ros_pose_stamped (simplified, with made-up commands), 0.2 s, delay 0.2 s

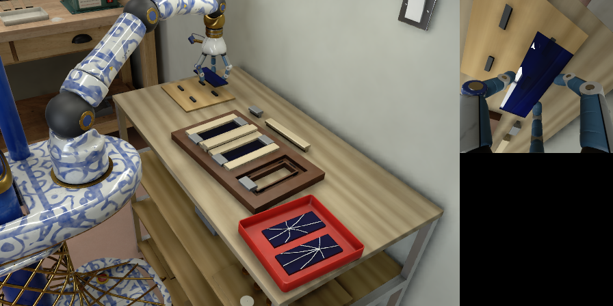R 634 231 910, -1 0 -100, 100 -4 -1, 66, tips 0 -46 146, 33 21 146, -33 21 146. Base. Camera -147 -930 1592, 48 64 -59, 81 -58 3
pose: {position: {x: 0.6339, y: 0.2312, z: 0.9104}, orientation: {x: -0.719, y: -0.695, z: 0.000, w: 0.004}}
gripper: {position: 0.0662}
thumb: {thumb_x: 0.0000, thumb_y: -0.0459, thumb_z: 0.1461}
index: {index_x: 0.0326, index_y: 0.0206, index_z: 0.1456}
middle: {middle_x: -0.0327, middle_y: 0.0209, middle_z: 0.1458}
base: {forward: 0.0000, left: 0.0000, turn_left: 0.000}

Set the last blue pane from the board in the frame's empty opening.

pose: {position: {x: 0.6091, y: 0.1422, z: 0.9283}, orientation: {x: -0.610, y: -0.792, z: 0.002, w: 0.004}}
gripper: {position: 0.0510}
thumb: {thumb_x: 0.0000, thumb_y: -0.0302, thumb_z: 0.1432}
index: {index_x: 0.0286, index_y: 0.0096, index_z: 0.1436}
middle: {middle_x: -0.0287, middle_y: 0.0089, middle_z: 0.1438}
